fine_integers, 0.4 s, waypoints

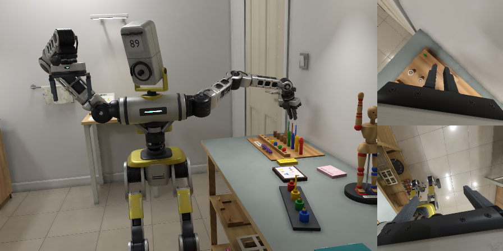R 282 -289 398, 0 0 -100, 0 -100 0, 110. L -182 782 135, -18 32 -93, 86 50 1, 17. Base. Camera 1483 -9 559, -96 11 -24, 13 99 -5
28180,-28873,39768,-31408,26,-16,11000,-18198,78217,13523,-13953,-24337,-2762,1718,0,0,0

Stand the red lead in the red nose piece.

28182,-28876,39772,-31416,27,-16,11000,-19509,78994,12923,-13907,-24253,-2694,1718,50,-1,-1
